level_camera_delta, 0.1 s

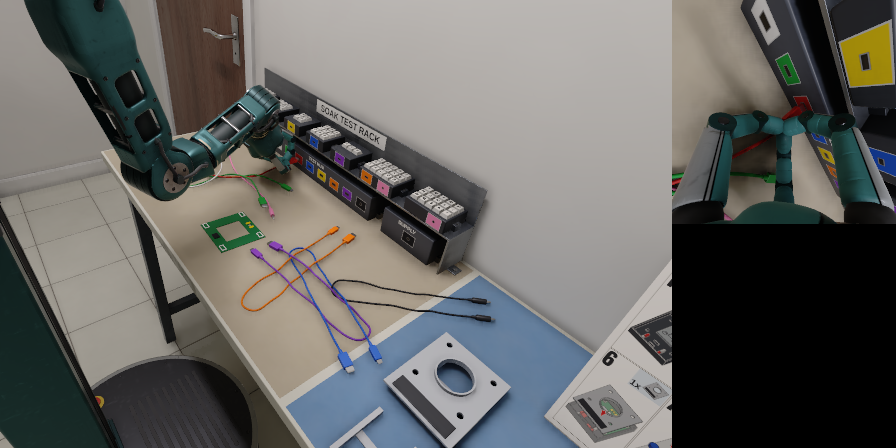R -80 523 947, 47 76 45, 87 -32 -36, 0, tips 0 -9 137, 6 3 136, -9 5 137. Base. Camera 554, 6 60 80, 100 -9 0

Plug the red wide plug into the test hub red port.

R502500502500500500499t500508495i493496495m508495493 B500500500
